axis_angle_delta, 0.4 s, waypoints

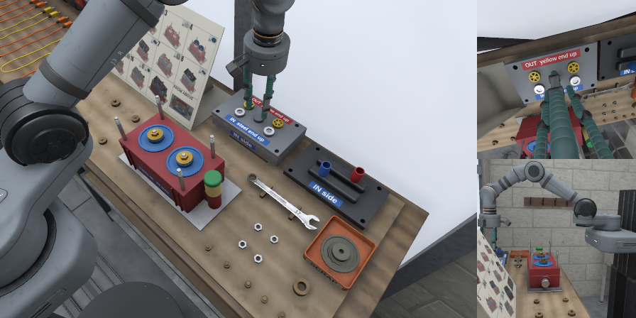R 654 -30 978, 1 0 -100, 48 -88 0, 44. Base. Camera 155 -365 1560, 46 37 -81, 65 -76 2

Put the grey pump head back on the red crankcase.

position: 0.1 0.1 -3.8; rotation: -0.65 0.25 0.72 0.6
base: 0.0 0.0 0.0
